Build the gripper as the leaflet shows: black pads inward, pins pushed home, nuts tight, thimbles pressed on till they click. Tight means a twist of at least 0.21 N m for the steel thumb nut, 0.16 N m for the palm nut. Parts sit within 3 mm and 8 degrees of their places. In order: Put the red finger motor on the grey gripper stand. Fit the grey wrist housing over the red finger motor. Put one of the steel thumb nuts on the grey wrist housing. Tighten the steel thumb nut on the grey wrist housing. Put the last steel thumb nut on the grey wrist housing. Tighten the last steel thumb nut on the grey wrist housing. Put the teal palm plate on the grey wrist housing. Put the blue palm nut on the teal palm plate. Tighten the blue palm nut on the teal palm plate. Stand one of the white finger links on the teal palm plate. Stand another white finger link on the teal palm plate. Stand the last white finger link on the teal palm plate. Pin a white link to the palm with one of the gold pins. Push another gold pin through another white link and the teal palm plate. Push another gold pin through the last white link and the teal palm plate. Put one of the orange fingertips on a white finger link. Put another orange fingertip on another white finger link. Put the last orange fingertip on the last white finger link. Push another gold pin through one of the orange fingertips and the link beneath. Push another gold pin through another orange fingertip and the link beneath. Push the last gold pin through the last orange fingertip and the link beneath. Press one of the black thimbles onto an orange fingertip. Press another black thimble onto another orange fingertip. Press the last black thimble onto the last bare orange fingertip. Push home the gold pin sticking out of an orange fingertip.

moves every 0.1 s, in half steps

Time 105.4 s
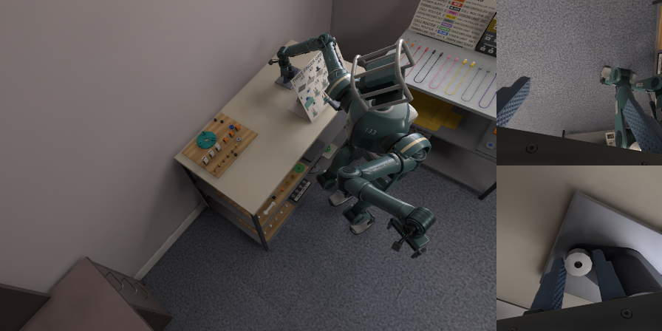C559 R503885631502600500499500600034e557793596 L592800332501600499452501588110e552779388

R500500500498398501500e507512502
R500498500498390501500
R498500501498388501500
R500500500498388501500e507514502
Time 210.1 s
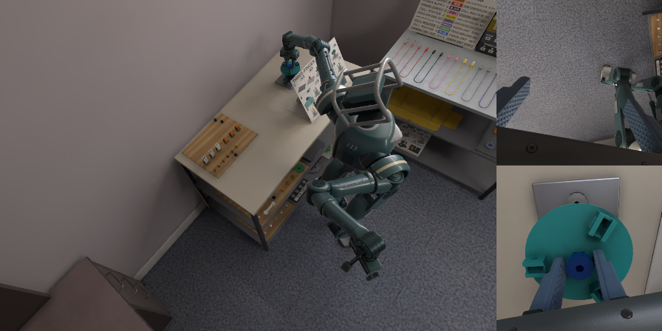C559 R512867642501600501587500450033e547788580 L554800316500600499465501594110e522779376

R500500500501386502500
R500500500501386502500
R500500500500386500500
R500500500500388500500
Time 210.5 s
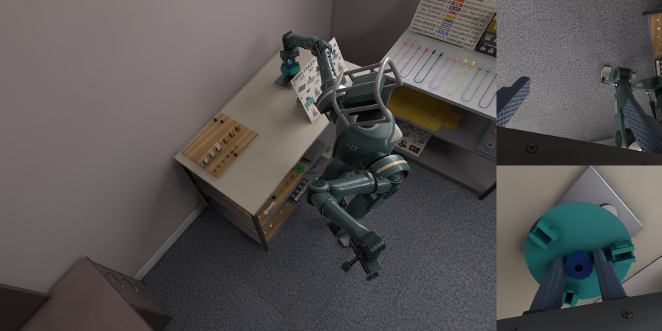C559 R512867642500600501591499540033e549790581 L554800316500600499465501594110e522779376

R500500500500388500500e510512502
R500500500500386500500
R498500501501386502500
R500500500500388500500
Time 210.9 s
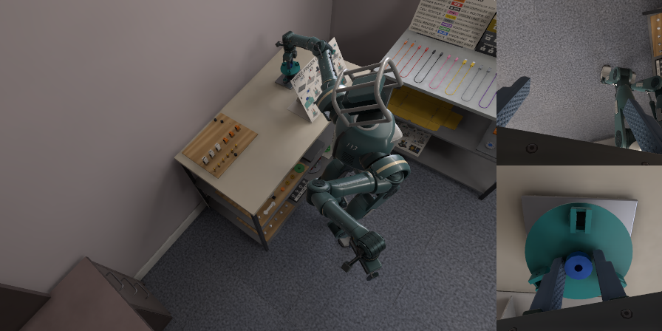C559 R512867642500600501532499595033e551792581 L554800316500600499465501594110e522779376

R500498500500388500500
R500498500500386500500
R500500500501386502500e508510503
R500500500501388502500
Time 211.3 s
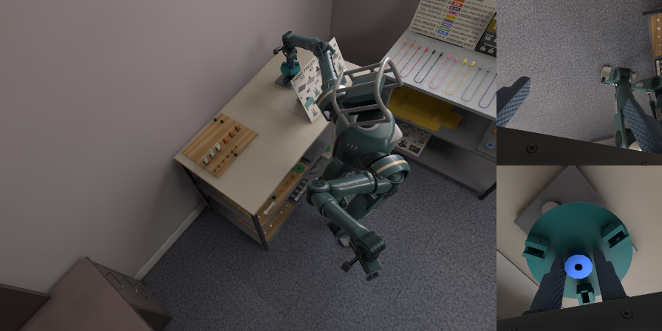C559 R512867642501600501461500592033e552793581 L554800316500600499465501594110e522779376

R500500500500388500500
R500500500500386500500
R498500501500386500500e506514499
R501500502502388499500
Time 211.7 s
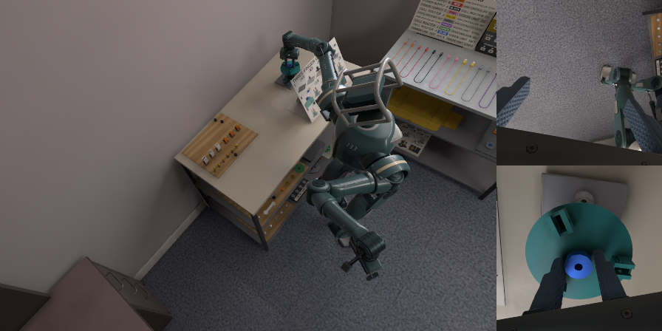C559 R512867642500600501403500523033e553795582 L554800315500600499465501594110e522779376

R500500500500394500500
R500500500500432500500
hold
hold
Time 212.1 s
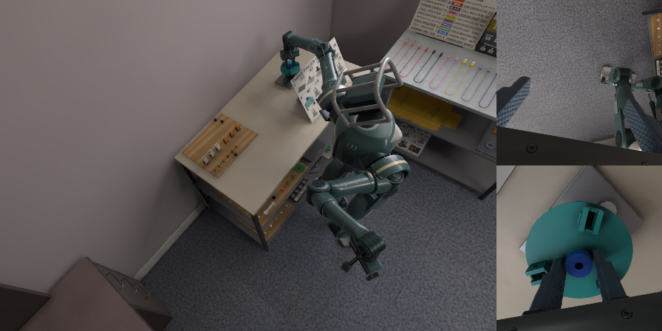C559 R512867642500600501404501473033e554796582 L554800315500600499465501594110e522779376

hold
R499498498500546500493
R499498498500592500500
R500498500500612500500
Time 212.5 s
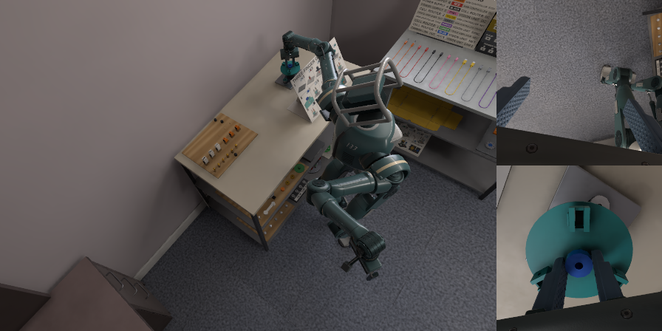C559 R512867642500600501400500505029e553795582 L554800316500600499465501594110e522779376

R499498498500614500500
R499498498500614500495e500498500
R497498499498614501500
R497498499498612501500
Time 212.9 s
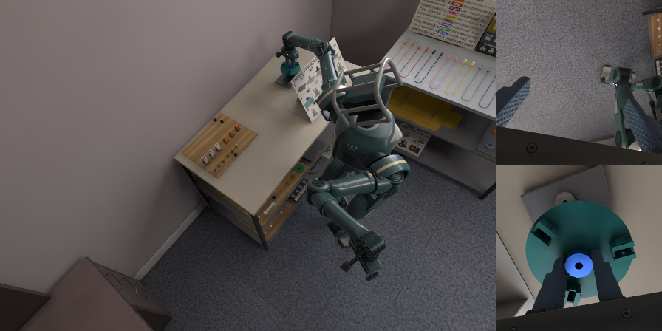C559 R512867642501600501429500570029e553794581 L554800316500600499465501594110e522779376

R497498499500612500500
R498500501500614500500
R498500501500608500500
R496500502500582500500
